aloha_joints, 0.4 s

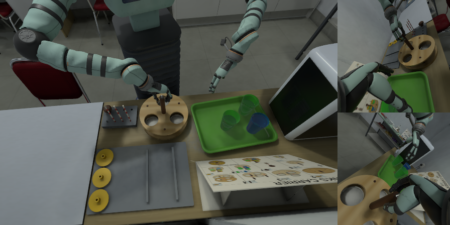R joints 66 48 -88 107 69 -38 24, 402 -56 173, 0 -1 -100, 38 93 -1, 27, tips 12 19 105, 20 59 105, 5 59 105. L joints 34 60 -45 107 91 -60 -3, 433 196 203, 0 0 -100, -49 87 0, 81, tips 13 10 103, 18 -89 104, 3 -89 105. Torso joints 344. Base. Camera 829 -149 756, -51 14 -85, 34 94 -4
[0.597, 1.040, -0.786, 1.865, 1.592, -1.044, -0.045, 1.00, 0.013, 0.010, 0.103, 0.018, -0.089, 0.104, 0.003, -0.089, 0.105, 1.146, 0.845, -1.543, 1.864, 1.208, -0.658, 0.420, 0.34, 0.012, 0.019, 0.105, 0.020, 0.059, 0.105, 0.005, 0.059, 0.105, 0.344, 0.000, 0.000, 0.000]

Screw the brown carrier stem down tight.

[0.595, 1.040, -0.786, 1.865, 1.591, -1.043, -0.046, 1.00, 0.013, 0.010, 0.103, 0.018, -0.089, 0.104, 0.003, -0.089, 0.105, 1.154, 0.755, -1.462, 1.591, 2.119, -0.916, -0.800, 0.35, 0.012, 0.019, 0.105, 0.020, 0.059, 0.105, 0.005, 0.060, 0.105, 0.345, 0.000, 0.000, 0.000]
